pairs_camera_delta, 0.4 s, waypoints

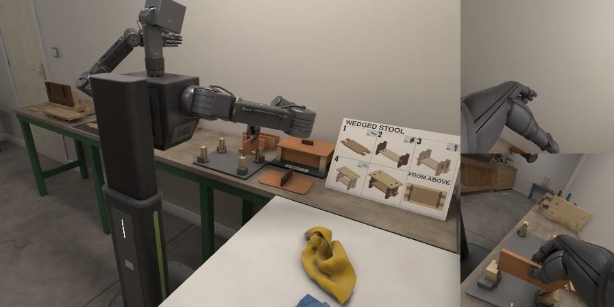R 94 -59 1361, -22 96 19, -75 -29 59, 3, tips 12 31 105, 19 45 105, 4 47 106, -8 34 55, -18 32 50. L -255 -547 1436, 98 16 -14, -19 37 -91, 81, tips 13 10 103, 18 -89 104, 3 -89 105, -11 -90 102, -24 -88 86. Base. Camera 617, 0 -92 -39

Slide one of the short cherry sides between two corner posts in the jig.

R: position x=+0 y=+7 z=+3 grip=-3 thumb thumb_x=+1 thumb_y=+10 thumb_z=-3 index index_x=-1 index_y=-6 index_z=-3 middle middle_x=-1 middle_y=-3 middle_z=-1 ring ring_x=+0 ring_y=+0 ring_z=-1 little little_x=+0 little_y=+0 little_z=+0 | L: position x=+0 y=+0 z=+0 rotation rx=+0.1 ry=+0.0 rz=+0.0 | base forward=+0 left=+0 turn_left=+0.0
